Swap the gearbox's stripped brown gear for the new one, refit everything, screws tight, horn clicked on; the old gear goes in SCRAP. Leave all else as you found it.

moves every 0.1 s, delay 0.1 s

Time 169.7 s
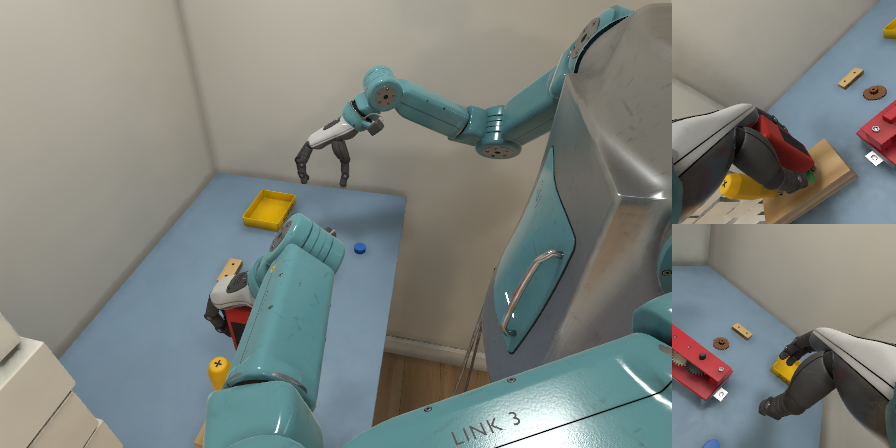C540 R490620428493598479402497518070t515505625i524589626m506589626e585601441 L464628338500600501597500477048t515492625i524429626m506429626e490569259

R507489487482500506500 Lt502467493i498512495m499512494
R507490487482500505500 Lt502471493i498516495m499515494
R507490487482501505500 Lt502470491i498522494m499522492
R506490487482501506500 Li498523494
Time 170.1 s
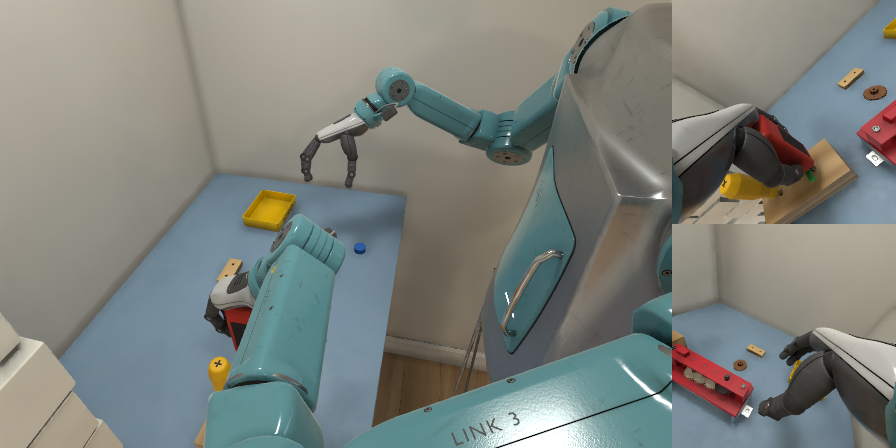C540 R493615422486588455402494520070t515504625i524589626m506589626e591604438 L464629338500600501597500477036t515480624i524429625m506429625e490569259

R506490486483501506500
R507491486483501505500 L501498500
R507491487482501505500 L501488500
R506491487482500506500 L501476500
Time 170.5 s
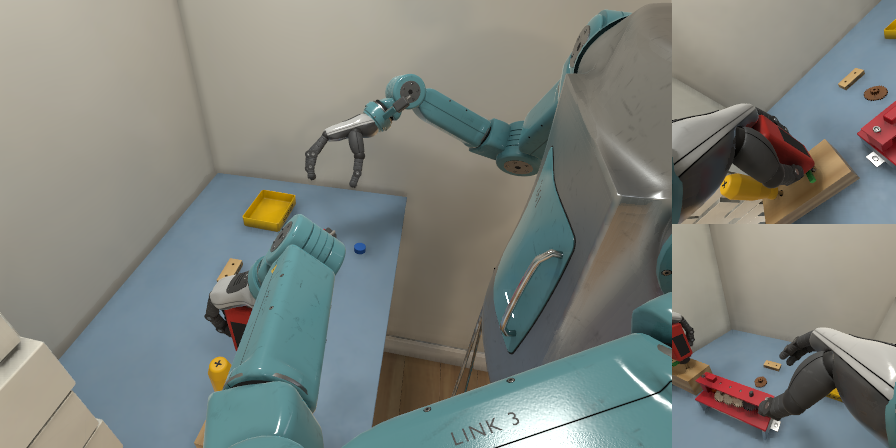C540 R496610415478572435403492523070t515504625i524589626m506589626e596608433 L464628337500600500597500477036t515481624i524430626m506430625e490568259

R507491486483500506500 L500465500e495482500
R507491486482501506500 L500460500e494478500
R507491486482501506500 L500458500e495479501
R506492485482501505500 L501457501e495478502
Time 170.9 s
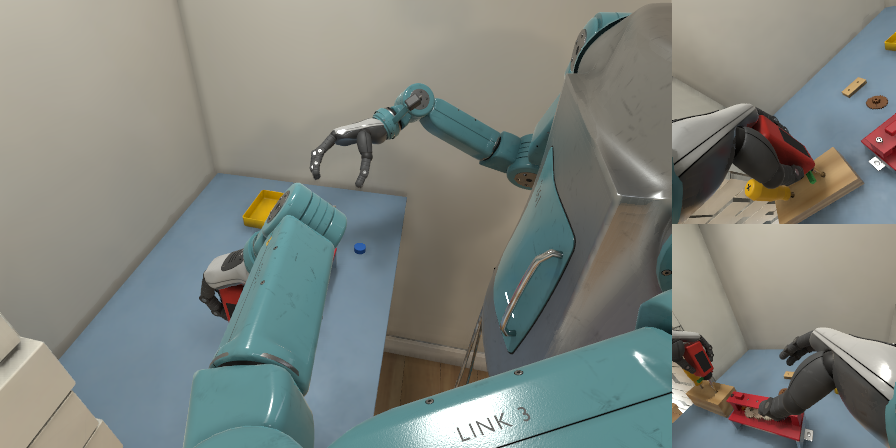C540 R498606409472550418404490527070t515504625i524589626m506589626e601612425 L464614338500600501597501477036t515482624i524431626m506431626e488561258

R506492485483501505500 L504454505e494475507
R506492485483501506500 L509454512499499500500
R506491486483500506500 L519466526499498500500
R506492486483500505500 L528480537500497500500
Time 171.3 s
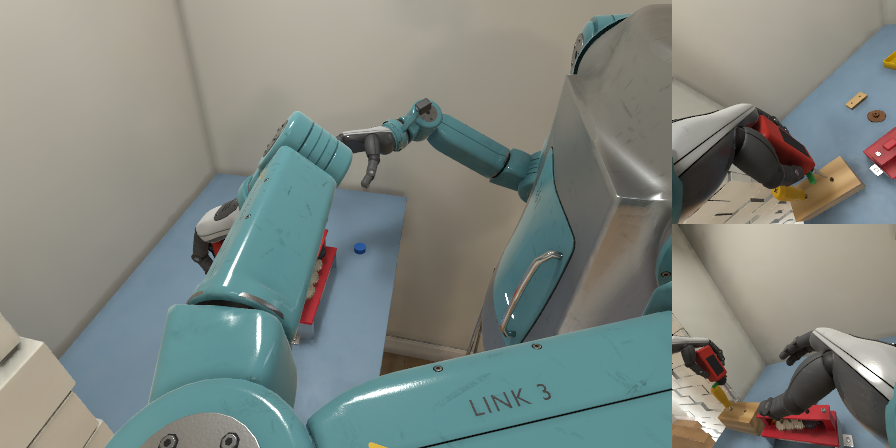C540 R501601402468526409405490531070t515504625i524589626m506589626e604616415 L467595341500600500598500478036t515482624i524431626m506431625e485552265

R505494489486501504500 L533489543500496500500
R503496492490501503500 L534492544500496500500e501488555
R502498495494500502500 L534492544500497500500e505474555
L534491544500497500500e510465554
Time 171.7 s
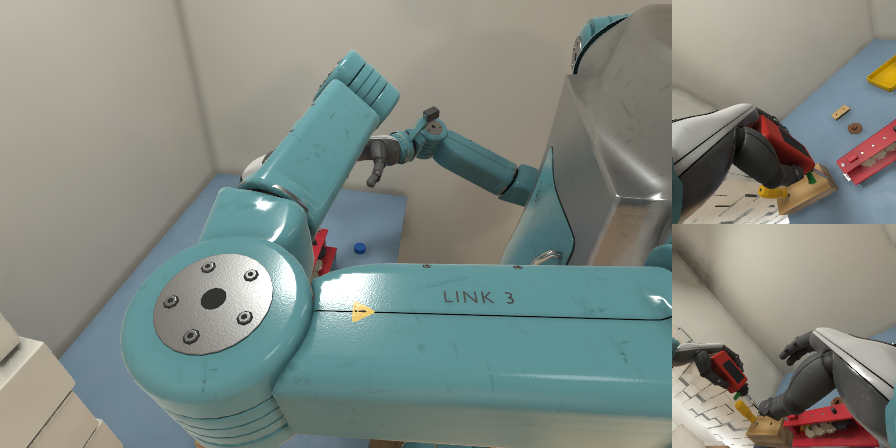C540 R502598397466507406406491533070t515504625i524589626m506589626e606617408 L480591359500600500599500483036t515482624i524431626m506431626e485546288

L534492543500497500500e516468554
L532492541500497500500e520470549
L526493533500497500500e519480539
L519494524e515492528
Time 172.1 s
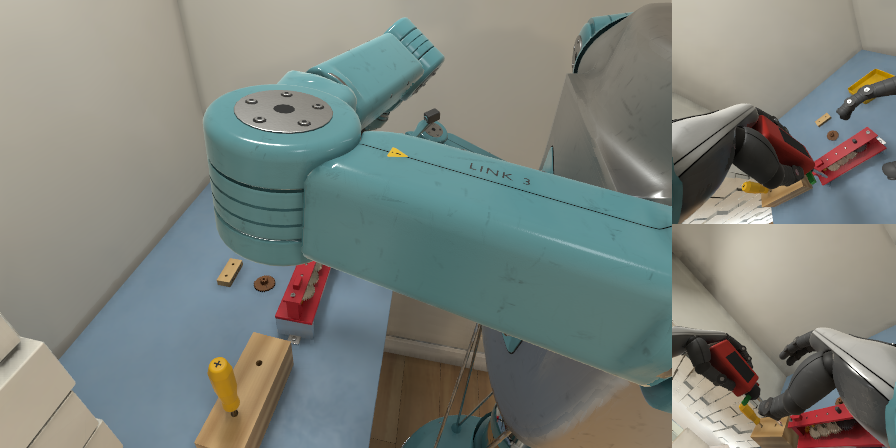C540 R502598397466506406406490533070t515504625i524589626m506589626e606617408 L494588377500600500599500488036t515482624i524431626m506431626e492535309

R500499500 L510497513501499500500e508498514
hold
R500500500
hold
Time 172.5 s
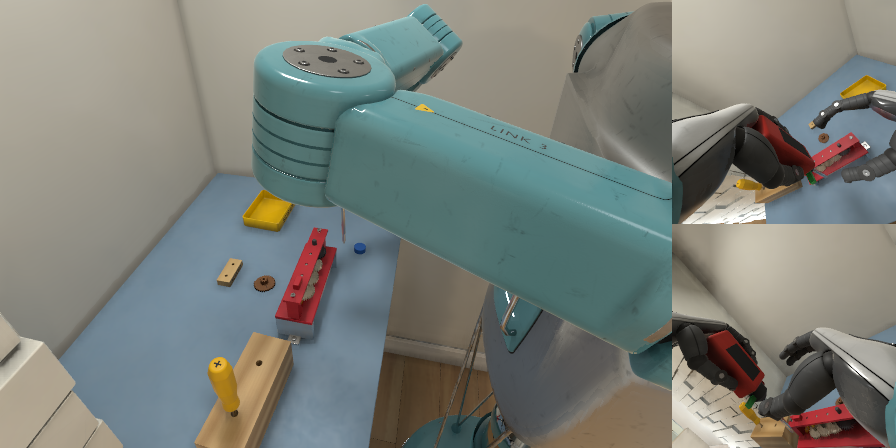C540 R502598397466506406406490533070t515504625i524589626m506589626e606617408 L498587382500600500599500490036t515482624i524431626m506431626e494534312

hold
hold
R498500491499499498500 Lt504468491
R496501483498499497500
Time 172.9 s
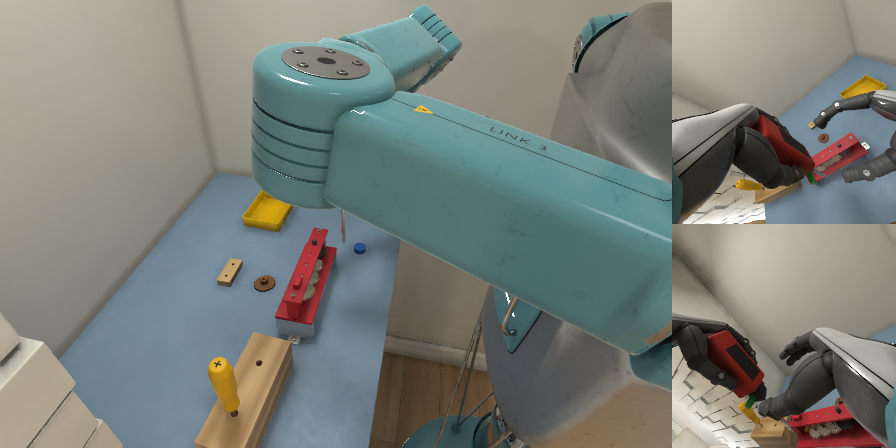C540 R502598396467506406406492533070t515504625i524589626m506589626e606617408 L498587382500600500599500490036t515482624i524431626m506431626e494534312

R495501479498499497500
R496501478e501502496
R497500480499500499500e504500502
R498500484
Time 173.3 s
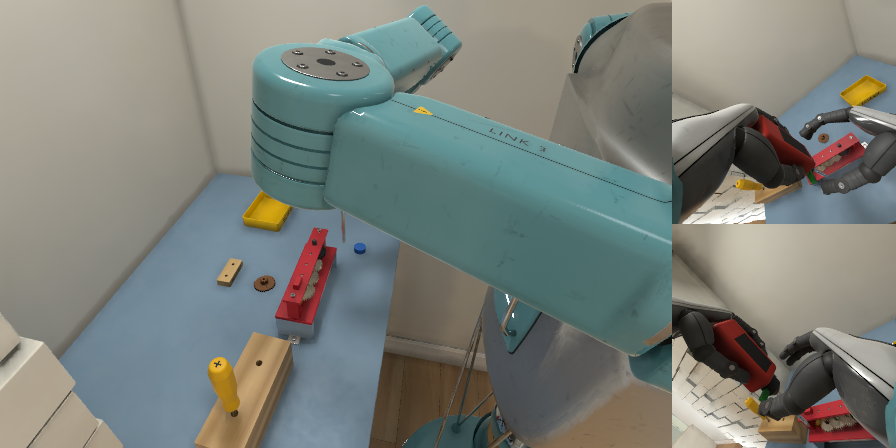C540 R500598387468505406405495532070t515504625i524589626m506589626e606618406 L498587382500600500599500490036t516482624i524431626m506432625e494534312

R500499491
R500500496
hold
hold
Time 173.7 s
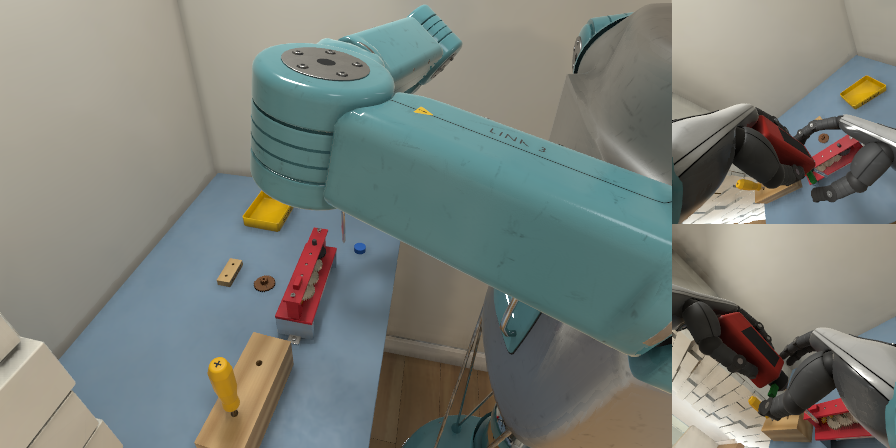C540 R500598384468505406405496532070t515504625i524589626m506589626e606618406 L498587382500600500599500490036t516482624i524431626m506432625e494534312

Rt500502500i500499500m500497500
Rt500508500i500493500m500492500
Rt500511500i500490500m500488500
Rt500511500i500490500m500488500 Lt502468491
Rt500498500i500490500m500494500
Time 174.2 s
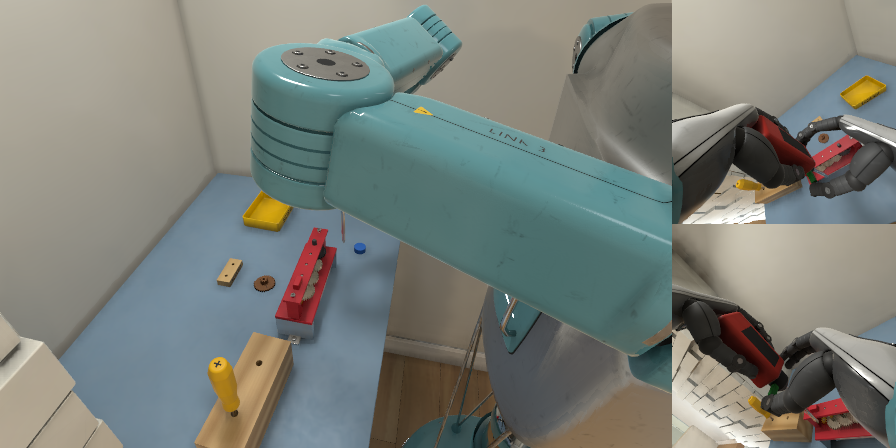C540 R500598384468505405405495532052t515512625i524580626m506578626e606618406 L497587382500600500599501490036t516482624i524431626m506431626e494534312

Ri500495500m500496500
Rt500503499i500499499m500498499
Rt500511499i500499499m500496498
Rt501514499i500495499m500495498
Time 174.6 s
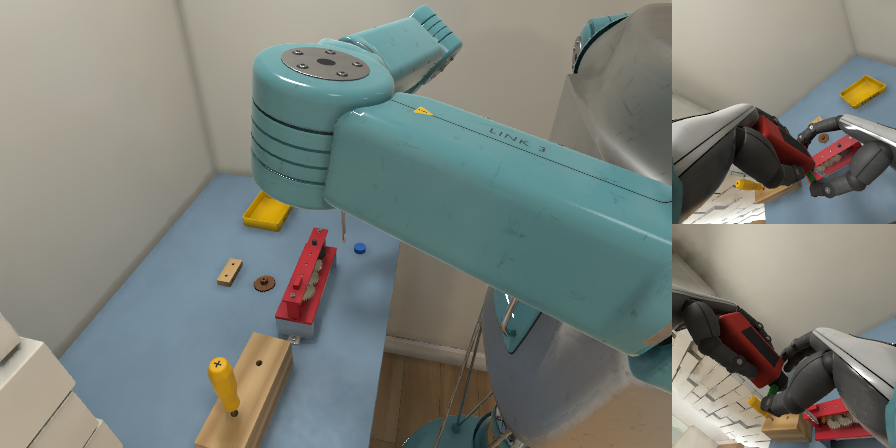C540 R500598384468505405405496532049t515512624i524578625m506573625e606618406 L498587382500600500599500490036t516482624i524431626m506431626e494534312

Ri499493499
Rt501513499i499490499m500494499
Rm500493499
Rm500491498
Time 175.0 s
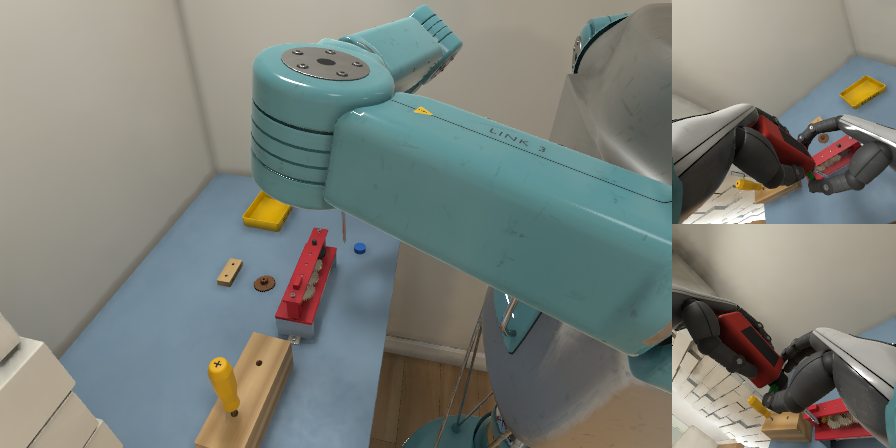C540 R500598385467505406405496532044t516516624i523574625m506574626e606618406 L498587382500600500599500489036t516482624i524432626m506432625e494534312

Ri500495499m500489496
Rt500509499m500488496
R500500500
hold
Lt501467490
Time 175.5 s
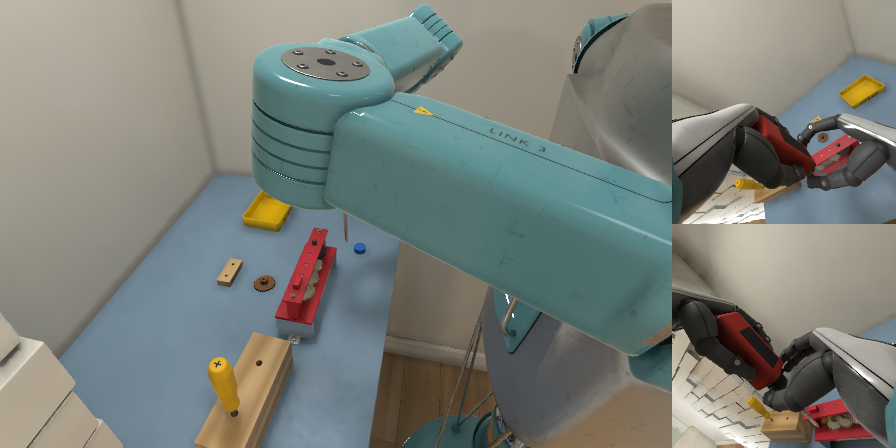C540 R500598385467505406405495532042t516516625i524572625m506575626e606618406 L498587382500600500599500489036t516483624i524432626m506432625e494534312

hold
Rt499508499i500498500m500490497
Rt500503500i500499500m500496499
Rt500499500i500501500m500501500
Rt500499500
Rt500498500i500502500m500502500
Rt500497500i500502500m500502500
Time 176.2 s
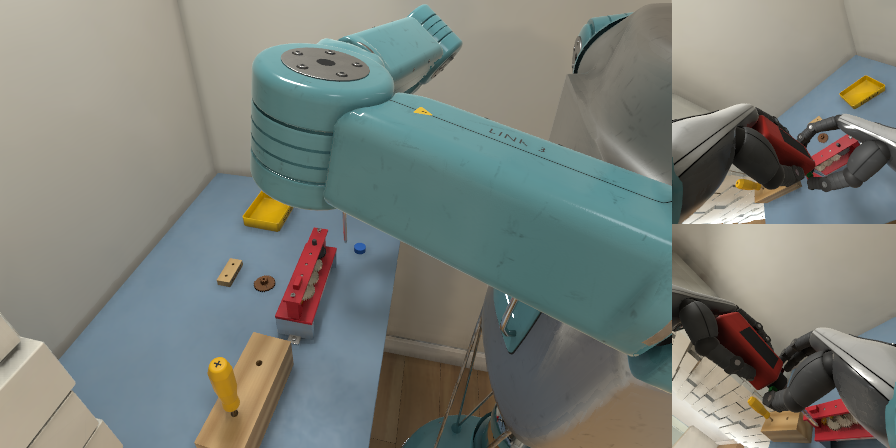C540 R500598385468505406405495532045t515515625i524574625m506576626e606618406 L498587382500600500599500490036t515483624i524432626m506432626e494534312

Rt500495500i500505500m500505500
Rt500491500i500512500m500510499
Rt500491500i500513500m500511499
Ri500508500
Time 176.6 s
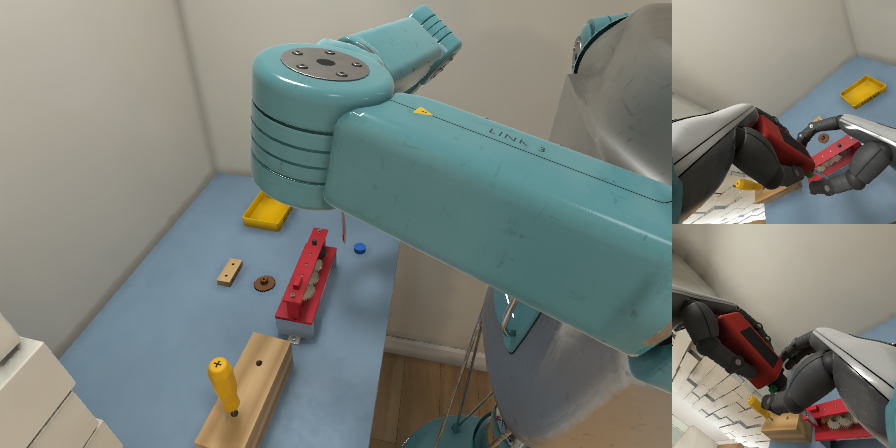C540 R500598385468505406405495532061t515508625i524584625m506584626e606618406 L498587382500600500599500490036t515482624i524432626m506432626e494534312

Rm501503500
hold
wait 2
R500500501
R502500510
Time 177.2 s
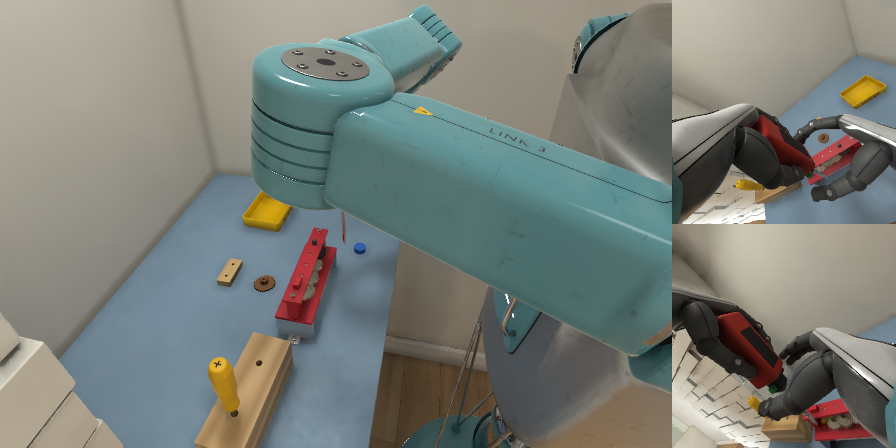C540 R500598385468505406405495532071t515504625i524589625m507590625e606618406 L498587382500600500599500490036t515482624i524432626m506432626e494534312

R504500523
R506502537
R507505545501500500500
R506507539505500498500 L499500504500503500500
